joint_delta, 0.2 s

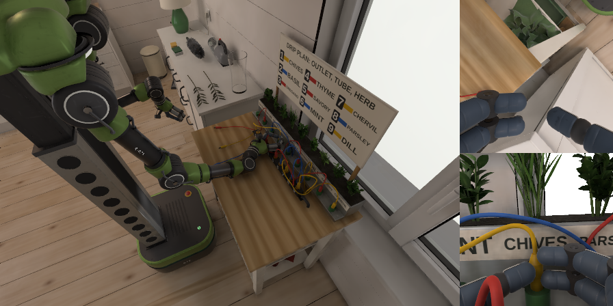R joints -4 7 60 120 -43 -42, 688 -121 820, 100 0 8, 0 -100 5, 2, tips 0 -10 126, 12 9 131, -12 10 130. L joints -7 -40 142 -18 -103 -44, 271 210 839, 44 -21 -87, -52 73 -44, 17, tips 0 18 130, 12 -17 130, -12 -17 130. Torso joints 599. Base. Camera 244 -739 1608, 18 62 -77, 92 -38 -9

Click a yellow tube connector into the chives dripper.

R499501498504498495510t500492504i500507500m500506500 L500500500500500499501t500500499i500500500m500500500 B500500500
